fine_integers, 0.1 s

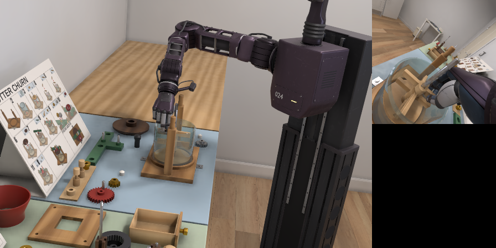R 447 -194 114, 8 7 -99, 69 72 10, 4, tips 12 31 104, 20 47 105, 5 47 105, -9 35 47, -18 35 43. Base. Camera 1297 896 710, -60 -70 -38, -78 61 10
44661,-19361,11429,11483,28723,1466,358,1235,3064,10442,2025,4689,10546,453,4674,10527,-879,3518,4685,-1832,3506,4254,0,0,0

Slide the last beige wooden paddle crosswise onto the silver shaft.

44672,-19363,11454,11483,28718,1469,274,1235,2964,10442,2025,4789,10546,453,4774,10527,-879,3418,4685,-1794,3507,4243,3,-8,2
